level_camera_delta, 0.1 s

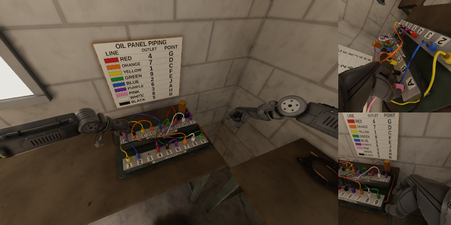R 264 391 360, -57 80 -20, -21 9 97, 16, tips 13 19 104, 13 59 105, 5 36 63, -8 33 56, -18 33 50. L -220 479 375, -15 96 23, -85 -1 -52, 4, tips 12 -27 104, 14 -50 105, 6 -37 54, -8 -36 48, -18 -35 43. Base. Head 0 42. Camera 569, 0 67 74, 100 0 0

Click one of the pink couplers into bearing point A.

R500500500500500500501t500500500i500500500m500500499r500500500l500501501 L499507499500500500496t502483495i502515494m500500499r500500500l500500500 B500500500
